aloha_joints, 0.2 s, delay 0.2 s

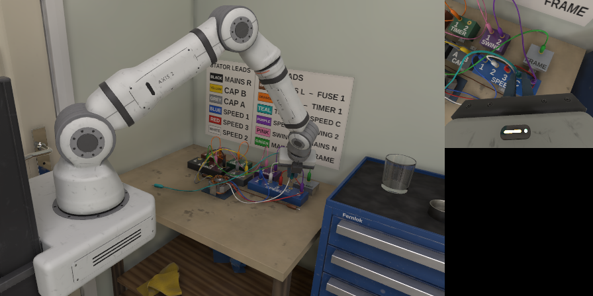R joints 31 52 94 65 33 -115, 669 -234 92, 50 28 -82, 48 -88 -1, 11. Torso joints 602. Base. Camera -376 -642 602, 78 52 -36, 56 -82 3
[0.537, 0.907, 1.633, 1.137, 0.576, -2.007, 0.10, 0.602, 0.000, 0.000, 0.000]

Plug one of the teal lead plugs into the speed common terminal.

[0.542, 0.937, 1.620, 1.162, 0.579, -2.036, 0.00, 0.602, 0.000, 0.000, 0.000]
